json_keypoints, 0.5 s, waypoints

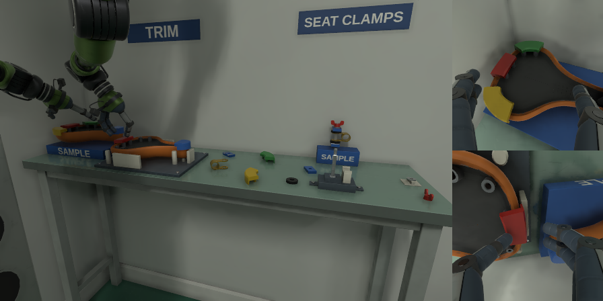R 478 91 98, 34 10 -94, 5 99 12, 43, tips 0 -30 145, 12 29 147, -12 29 147. L 509 304 145, 77 26 -58, 24 -96 -12, 126, tips 0 75 145, 12 -74 147, -12 -74 147. Base. Camera -316 -476 285, 94 21 -28, 21 -98 0
{"right": {"points": [437.5, 79.3, 210.7, 476.4, 59.7, 94.6, 479.2, 121.9, 102.0], "thumb": [0.0, -30.3, 145.0], "index": [11.5, 29.4, 146.8], "middle": [-11.5, 29.5, 146.6]}, "left": {"points": [416.9, 272.1, 215.2, 526.9, 233.4, 136.7, 491.7, 374.2, 154.1], "thumb": [0.0, 75.2, 145.4], "index": [11.5, -74.1, 146.5], "middle": [-11.5, -74.1, 146.5]}, "base": [0.0, 0.0, 0.000]}

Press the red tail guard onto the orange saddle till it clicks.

{"right": {"points": [432.3, 76.6, 179.4, 471.8, 56.9, 63.4, 474.8, 119.9, 71.1], "thumb": [0.0, -31.4, 145.9], "index": [11.5, 28.9, 146.7], "middle": [-11.5, 28.7, 146.5]}, "left": {"points": [416.1, 271.7, 216.0, 526.0, 233.0, 137.5, 490.8, 373.7, 154.9]}, "base": [0.0, -0.1, 0.000]}
